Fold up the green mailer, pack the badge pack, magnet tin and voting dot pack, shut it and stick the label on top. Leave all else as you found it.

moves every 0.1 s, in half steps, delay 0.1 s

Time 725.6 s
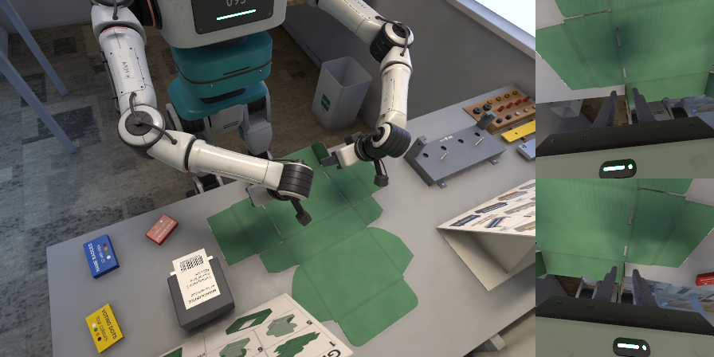C557 R503675353476587543413500452036e447610344 L556675382475586544413500451036e585606426

R471450426474502480500e419458466 L579450486469498490500
R442482420466502470500 L597482509457498487500
R422514421462502467500 L606512527451498483500
R416534422462502469500 L610534530453496483500
R421552427468502474500 L604554529461498487500
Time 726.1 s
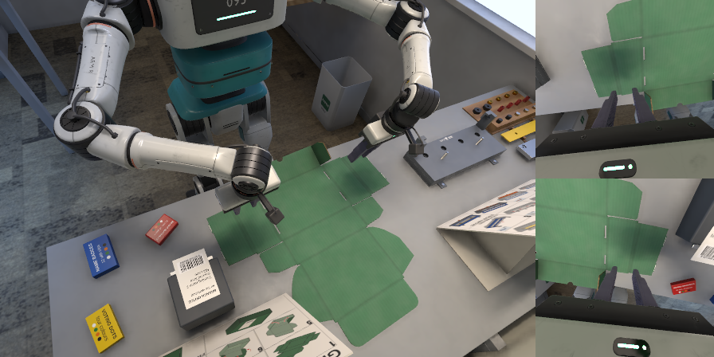C557 R489670332499599516413507452036e412604338 L581670384487599509413493451036e601600455

R442564444483502485500 L578564523479500493500
R463562465 L549562513494500496500
R483538481500500500500 L524538504e500502502
R496512496 L506512502e500498500
Le500498500
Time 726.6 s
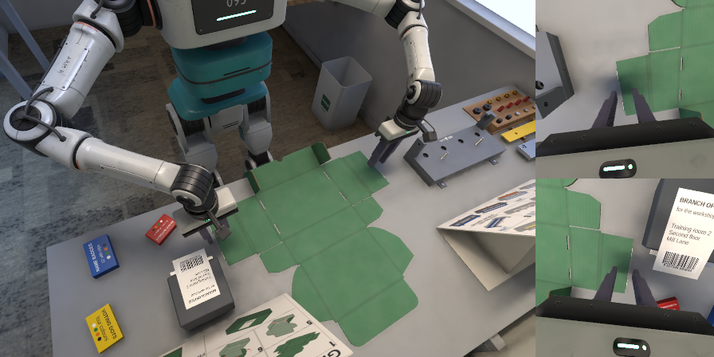C557 R478683322509600505413510452036e401607341 L596683388491600496413490452036e602602464

hold
L500500500
R500504500 L500504500
R500518498 L500518500
R500532498 L498532500
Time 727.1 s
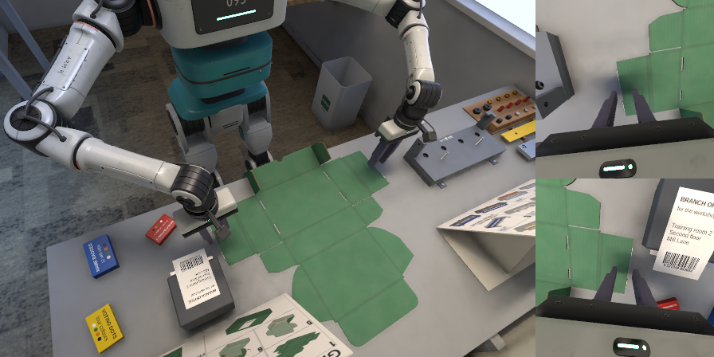C557 R478683322508600505413510452036e401607341 L596683388492600496413491452036e602602464

R502528500 L498530500
R502518502 L498518500
R513510507 L487508493
R519504511 L479504489
R517502509 L483502491500500502500
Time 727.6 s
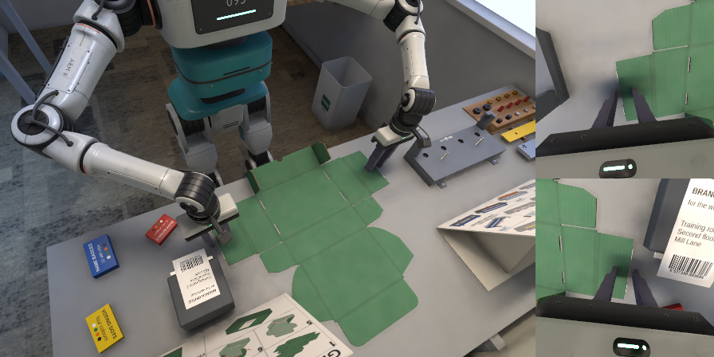C557 R479689322508600504413509452036e403610341 L595689387492600496413491452036e601604462

R511492507500498500500 L492494495500500500500
R510468505493498511500 L489470493505500490500
R517446509488500523500 L483446489513500479500
R531442518479500538500 L469442482522500464500
R535456520477500540500 L464456478523500460500
